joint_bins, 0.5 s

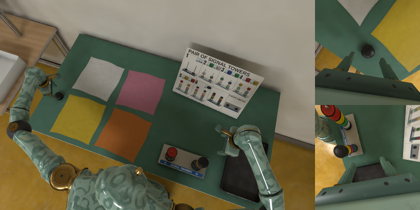R joints 130 70 -95 109 157 -124 -4, 439 -329 1078, 1 17 -99, 100 0 1, 72. L joints 95 75 -88 61 123 -103 -42, 471 633 888, 0 0 -100, -87 -50 0, 73. Torso joints 252. Base. Camera 193 -110 2005, 33 12 -94, 32 -95 0

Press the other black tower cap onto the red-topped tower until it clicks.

128 128 128 128 128 128 128 167 118 127 127 127 125 141 122 163 128 128 128 128
